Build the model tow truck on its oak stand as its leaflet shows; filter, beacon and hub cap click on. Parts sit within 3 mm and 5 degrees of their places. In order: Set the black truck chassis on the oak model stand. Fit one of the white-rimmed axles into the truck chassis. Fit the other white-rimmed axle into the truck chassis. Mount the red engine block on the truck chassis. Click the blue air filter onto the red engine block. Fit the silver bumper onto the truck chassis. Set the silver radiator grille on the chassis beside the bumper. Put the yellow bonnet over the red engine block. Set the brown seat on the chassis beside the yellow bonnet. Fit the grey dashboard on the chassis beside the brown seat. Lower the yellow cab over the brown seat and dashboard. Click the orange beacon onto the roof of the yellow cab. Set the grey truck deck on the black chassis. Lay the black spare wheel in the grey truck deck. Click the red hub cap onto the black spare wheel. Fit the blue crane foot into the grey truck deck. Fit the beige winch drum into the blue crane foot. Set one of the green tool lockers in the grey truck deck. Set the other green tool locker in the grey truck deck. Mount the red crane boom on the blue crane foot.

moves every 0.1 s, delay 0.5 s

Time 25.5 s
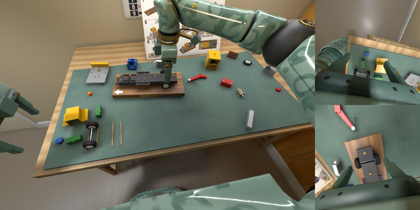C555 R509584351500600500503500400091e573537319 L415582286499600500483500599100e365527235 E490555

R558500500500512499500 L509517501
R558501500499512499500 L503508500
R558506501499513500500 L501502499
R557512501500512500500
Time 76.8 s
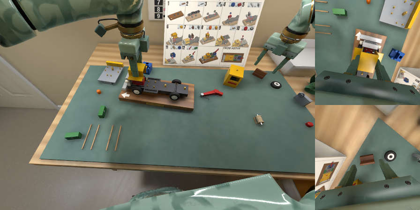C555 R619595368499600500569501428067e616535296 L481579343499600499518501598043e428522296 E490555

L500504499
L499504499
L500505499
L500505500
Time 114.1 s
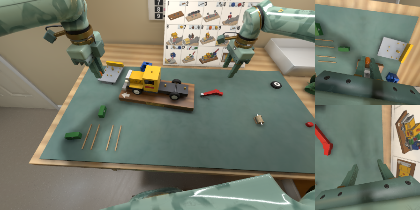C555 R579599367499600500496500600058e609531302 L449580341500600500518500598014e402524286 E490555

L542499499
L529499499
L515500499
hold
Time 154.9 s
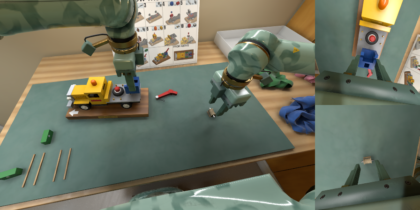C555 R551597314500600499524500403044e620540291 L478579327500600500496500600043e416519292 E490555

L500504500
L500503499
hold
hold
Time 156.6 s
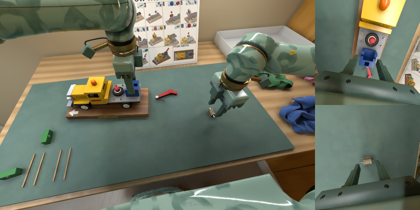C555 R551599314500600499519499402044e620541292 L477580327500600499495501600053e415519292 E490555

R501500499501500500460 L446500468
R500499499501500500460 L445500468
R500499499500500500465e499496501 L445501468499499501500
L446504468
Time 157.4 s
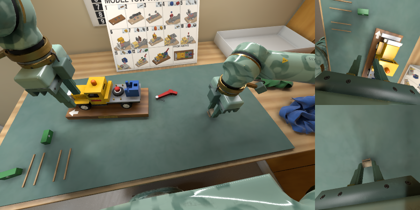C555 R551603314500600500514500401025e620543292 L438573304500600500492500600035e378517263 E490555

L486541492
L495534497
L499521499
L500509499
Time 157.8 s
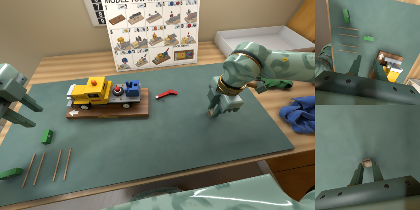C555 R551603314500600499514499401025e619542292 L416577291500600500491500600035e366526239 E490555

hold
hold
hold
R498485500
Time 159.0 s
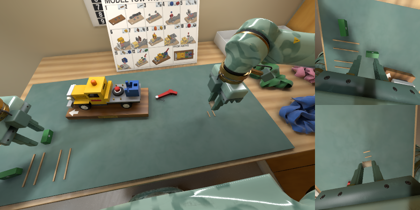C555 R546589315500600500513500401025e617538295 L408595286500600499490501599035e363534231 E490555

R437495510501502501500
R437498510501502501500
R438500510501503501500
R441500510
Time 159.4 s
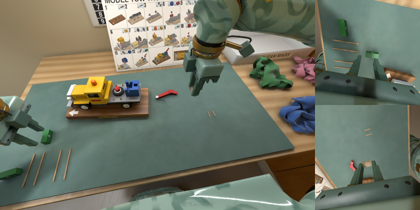C555 R525576318501600499511499401025e599531309 L408595286499600499490501599035e363534230 E490555

R447500509501502501500
R458501507
R471501505501501501500
R485500503
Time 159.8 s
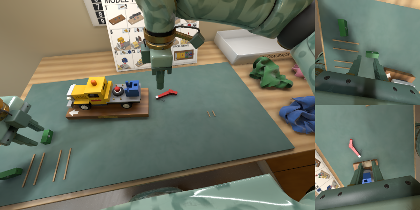C555 R498573322501600499508499400025e572528318 L408595286499600499490501599035e363534230 E490555

hold
R500500500
hold
hold
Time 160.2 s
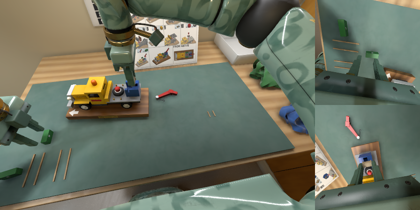C555 R478574326501600499506499400025e550527318 L408595286500600499490501599035e364534231 E490555

R500502500
R500504500499500500500
R500506499
R500506499
R500505500
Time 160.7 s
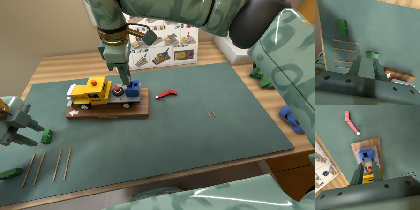C555 R475574326500600500505500400025e546527318 L408595286500600499490501599035e363534230 E490555

R500504500
R501505500
R501505499
R500505499
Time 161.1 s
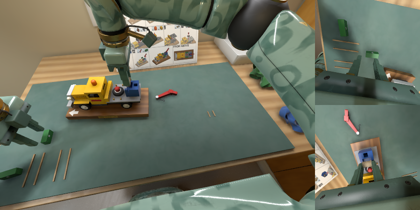C555 R475575326500600499505499400025e546528318 L408595286500600499490501599035e363534230 E490555

R500499499
hold
hold
hold
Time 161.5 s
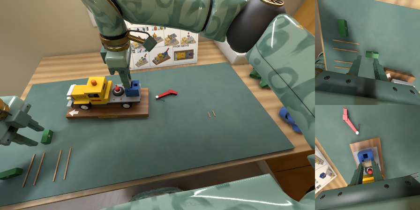C555 R475578326500600499505499400025e546530318 L408595286500600499490501599035e363534230 E490555

hold
R500500500
hold
hold
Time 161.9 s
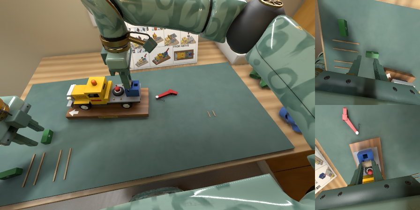C555 R475578326500600499505499400025e546530318 L408595286500600499490501599035e363534230 E490555

R500500499
hold
R500501499
R501501500
R501501500
hold
R500501499
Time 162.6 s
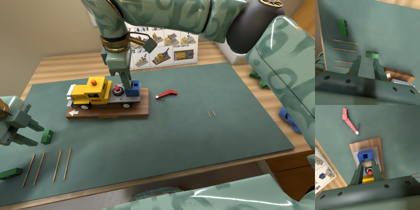C555 R475578326500600499505499400025e546530318 L408595286500600499490501599035e363534230 E490555

R500501499
hold
R500501500
hold
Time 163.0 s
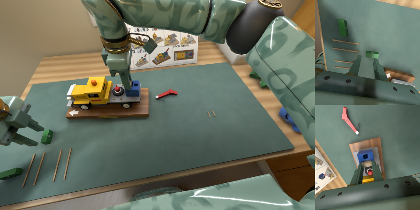C555 R475579326500600499505499400025e546531318 L408595286500600499490501599035e363534230 E490555

hold
R501501500
R500501499
R500501500
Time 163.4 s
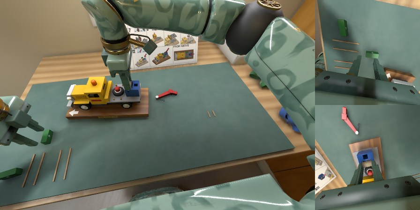C555 R475579326500600499505499400025e546531318 L408595286500600499490501599035e363534230 E490555

R501501501
R501501500
R501501499
R501500498
R500500499
hold
R499501500
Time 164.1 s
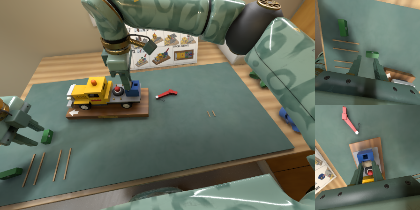C555 R475579326500600499505499400025e546531318 L408595286500600499490501599035e363534231 E490555

R499501501
R499501501
R499500502
R501501501
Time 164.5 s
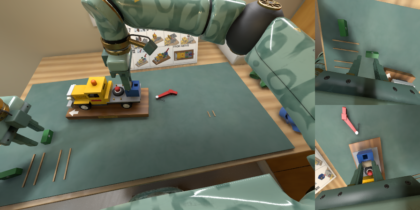C555 R475579326500600499505499400025e546531318 L408595286500600499490501599035e363534230 E490555

hold
R502500500
R503500500
R503501499
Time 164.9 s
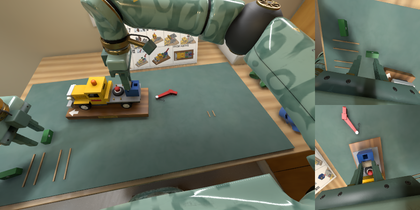C555 R474579326500600499505499400025e546531318 L408595286500600499490501599035e363534231 E490555

R503501498
R502500498
R501500498499500499500
R501501497
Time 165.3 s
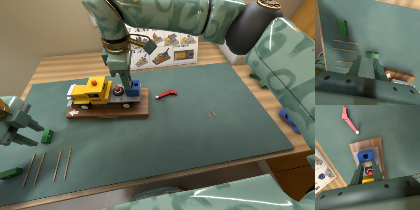C555 R475579327500600499505499400025e546531318 L408595286500600499490501599035e363534231 E490555

R501501497
R500501497
R499500498
hold
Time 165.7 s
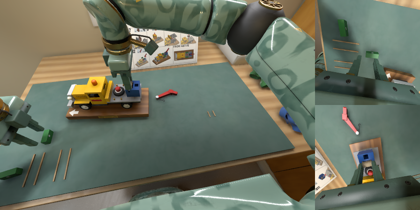C555 R475579326500600499505499400025e547531318 L408595286500600499490501599035e364534230 E490555

R498501499
R497501499
R497500500
R499501501
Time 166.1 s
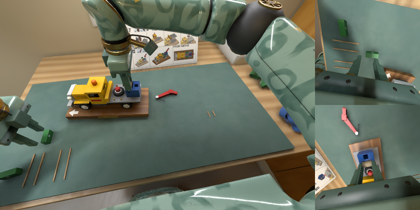C555 R475579326501600499505499400025e547531318 L408595286500600499490501599035e363534230 E490555

R499501502
R499501503
R499500503
hold
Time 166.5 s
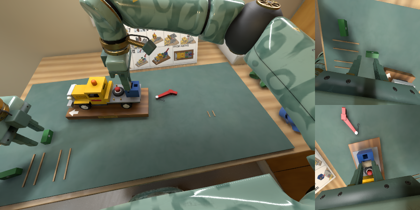C555 R474579326501600499505499400025e545531318 L408595286500600499490501599035e363534231 E490555

R500501502
R501501502
R502500502
hold
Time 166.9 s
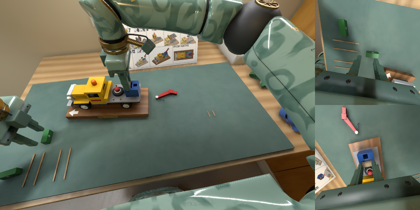C555 R474579326501600498506498400025e545531318 L408595286500600499490501599035e363534231 E490555

R502501502
R503501502
R504501501501500500500
hold
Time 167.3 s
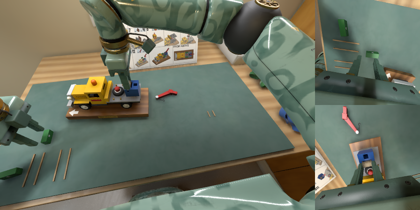C555 R474579327501600498506498400025e545531318 L408595286500600499490501599035e363534231 E490555

R503500501
hold
R503501500
R502501500
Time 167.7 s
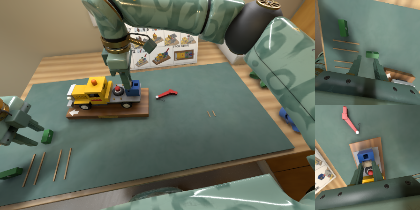C555 R475579327501600498506498400025e546531318 L408595286500600499490501599035e363534231 E490555

R501501500
R501501499
R500500499
R500500499500499500500
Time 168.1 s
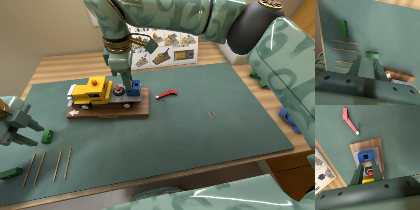C555 R475579327500600498506498400025e547531318 L408595286500600499490501599035e364534231 E490555

hold
R500501500
hold
R500501499
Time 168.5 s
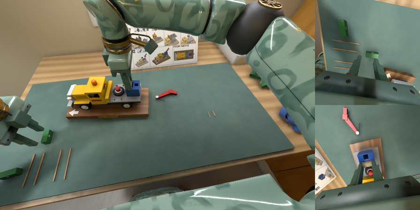C555 R475579327500600499506499400025e547531318 L408595286500600499490501599035e363534230 E490555

R500500498
R501500498
R501501498
R501501498
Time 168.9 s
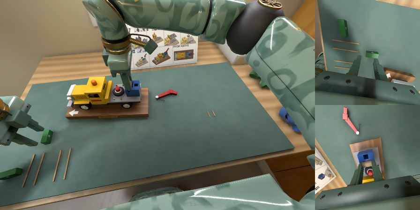C555 R475579327500600499507499400025e546531318 L408595286500600499490501599035e363534230 E490555

R500500497
hold
R500501498
R500501498
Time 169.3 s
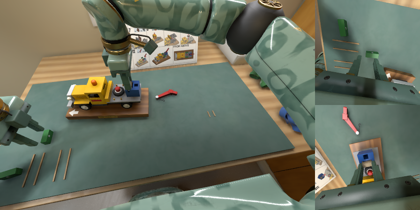C555 R475579326500600499507499400025e547531318 L408595286500600499490501599035e363534230 E490555

R499500498
R498501498
R498501498
R498500498
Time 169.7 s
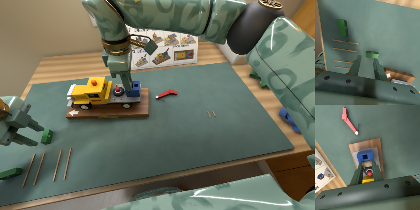C555 R475579326500600499507499400025e547531318 L408595286500600499490501599035e363534230 E490555

R497500498
R497500499
hold
R498501499500500500500
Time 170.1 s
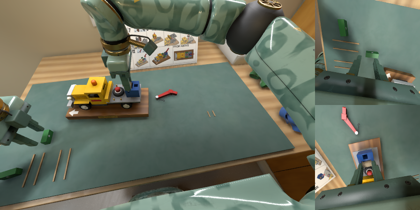C555 R475579325500600499507499400025e546531318 L408595286500600499490501599035e363534230 E490555

R499500499
R498498500
R499497501
R500499501
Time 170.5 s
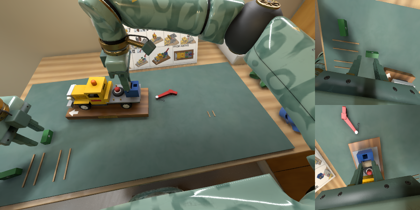C555 R474579325501600499507499400025e545531318 L408595286500600499490501599035e363534230 E490555

hold
R501501500
R500501500
R500501499
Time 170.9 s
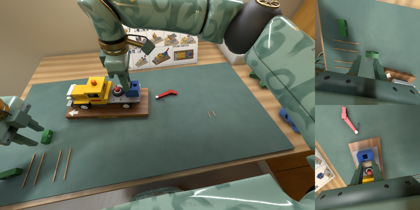C555 R474579325501600499507499400025e545530318 L408595286500600499490501599035e363534230 E490555

R500501499
hold
hold
R500501500
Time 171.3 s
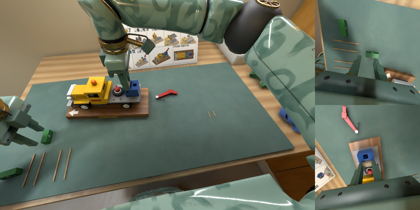C555 R474579326501600499507499400025e545530318 L408595286500600499490501599035e363534230 E490555

hold
R499500501
R498500501
R499501502
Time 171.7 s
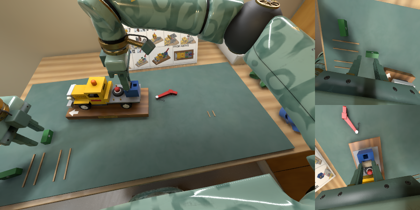C555 R474579326501600499506499400025e545530318 L408595286500600499490501599035e363534230 E490555

R499501502
R499501503
R500501503
hold
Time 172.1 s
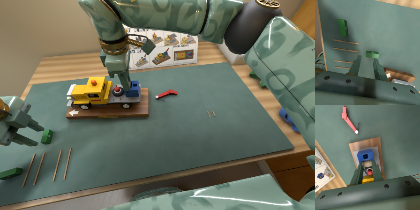C555 R474579326501600499506499400025e545530318 L408595286500600499490501599035e363534231 E490555

R500501502
R501501503
hold
R502500502
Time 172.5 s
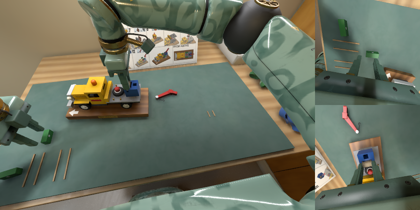C555 R474579327501600499507499400025e544530318 L408595286500600499490501599035e363534231 E490555

hold
R501501500
hold
hold
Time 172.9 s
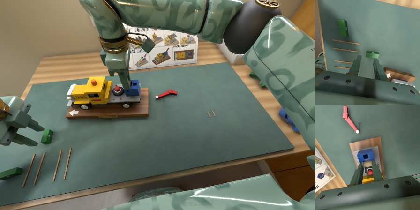C555 R474579327501600498507498400025e545530318 L408595286500600499490501599035e363534231 E490555

hold
R500501500
hold
R500502500
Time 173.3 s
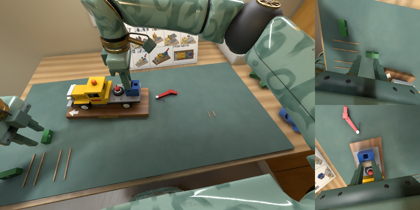C555 R474579327501600498507498400025e546530318 L408595286500600499490501599035e363534231 E490555

hold
hold
R501501500
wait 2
R500500500
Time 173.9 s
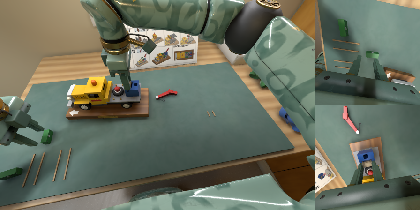C555 R474579327501600499506499400025e546531318 L408595286500600499490501599035e363534231 E490555

hold
R501501500
hold
R501502500
hold
R500501500
hold
R501501500
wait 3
R500500499
R500501499
